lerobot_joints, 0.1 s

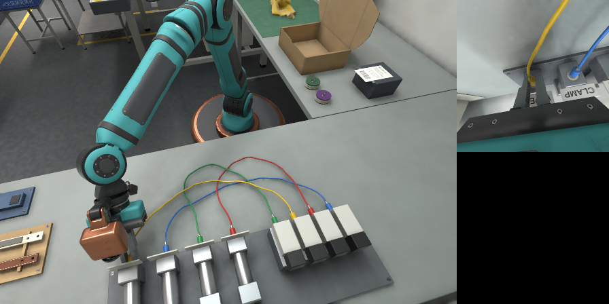R joints 20 17 89 37 44 -58, 916 -217 51, 64 21 -74, -31 95 0, 13. Camera 1035 35 625, -60 -6 -80, -7 100 -3
{"j1.pos": 20.2, "j2.pos": 17.1, "j3.pos": 89.5, "j4.pos": 36.8, "j5.pos": 44.0, "j6.pos": -58.5, "grip.pos": 11}

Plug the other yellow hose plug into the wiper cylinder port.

{"j1.pos": 20.4, "j2.pos": 16.9, "j3.pos": 89.8, "j4.pos": 37.1, "j5.pos": 44.0, "j6.pos": -58.9, "grip.pos": 0}
